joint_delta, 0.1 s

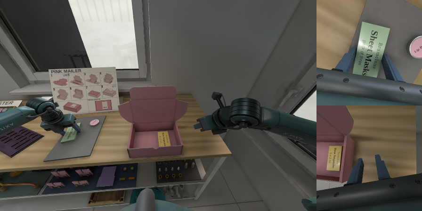R joints 62 69 -61 136 -122 76 52, 431 -223 860, 57 15 -81, 24 -97 -1, 28. L joints 71 63 -76 85 -107 74 34, 540 423 765, 26 6 -96, 21 -98 -1, 61. Torso joints 259. Base. Camera 117 -8 1203, 81 -7 -58, -9 -100 0

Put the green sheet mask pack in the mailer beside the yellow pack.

L500501501500501500500491 B500500500
